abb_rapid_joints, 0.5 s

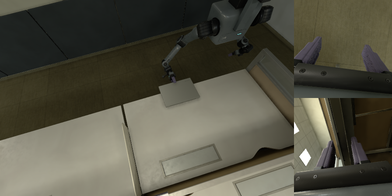R joints -42 6 48 67 -66 56 -112, 125 -470 749, 100 2 0, 0 0 -100, 38. L joints -63 -2 8 130 16 -99 -23, -43 308 751, -52 0 -85, 0 100 0, 94. Torso joints 430. Base. Camera 863 -855 2000, -46 4 -89, 25 96 -9
T_ROB_R: MoveAbsJ [-42.4,5.6,47.5,67.4,-65.5,55.8,-111.8], vmax, fine, tool0;
T_ROB_R: g_MoveTo 38.2;
T_ROB_L: MoveAbsJ [-63.0,-2.1,8.1,130.5,15.5,-99.3,-23.3], vmax, fine, tool0;
T_ROB_L: g_MoveTo 94.0;
Set_torso [429.6];
Set_base [0.0,0.0,0.0];

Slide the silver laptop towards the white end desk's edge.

T_ROB_R: MoveAbsJ [-43.0,5.8,47.2,67.1,-65.7,56.7,-112.1], vmax, fine, tool0;
T_ROB_R: g_MoveTo 0.2;
T_ROB_L: MoveAbsJ [-63.1,-2.0,8.1,130.5,15.5,-99.3,-23.3], vmax, fine, tool0;
